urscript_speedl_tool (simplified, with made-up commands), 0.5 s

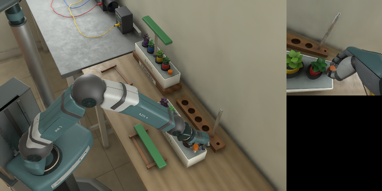R 228 1040 607, 0 100 9, 100 0 1, 17, tips 15 28 125, 21 60 125, 4 61 125. Base. Camera 1154, 0 76 65, 100 0 0

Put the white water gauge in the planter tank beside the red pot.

speedl(in_tool([-0.005, 0.000, 0.040, 0.00, 0.00, 0.00]), a=5)
rq_move(250)
set_thumb([0.000, 0.000, 0.000])
set_index([0.000, 0.000, 0.000])
set_middle([0.000, 0.000, 0.000])
set_base([0.000, 0.000, 0.000])
